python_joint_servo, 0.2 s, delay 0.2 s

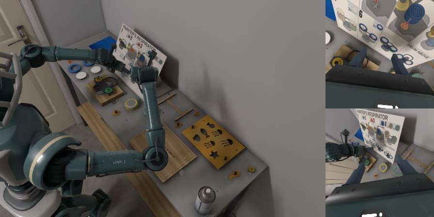R joints 68 49 -40 101 -99 73 17, 569 -187 316, 57 54 -62, 52 -82 -23, 88. L joints 95 9 -103 63 -110 63 63, 673 38 157, 56 1 -83, 2 -100 0, 70. Torso joints 421. Base. Camera -84 -702 1049, 55 34 -77, 53 -85 0
right.servo_j([1.184, 0.848, -0.697, 1.762, -1.736, 1.275, 0.294])
right.gripper.move(0.088)
left.servo_j([1.664, 0.160, -1.803, 1.096, -1.921, 1.098, 1.103])
left.gripper.move(0.070)
torso.move(0.421)
base.move(0.000, 0.000, 0.000)

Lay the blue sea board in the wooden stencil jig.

right.servo_j([1.184, 0.850, -0.696, 1.762, -1.735, 1.275, 0.293])
left.servo_j([1.665, 0.162, -1.803, 1.100, -1.921, 1.099, 1.106])
base.move(0.037, 0.064, 0.009)
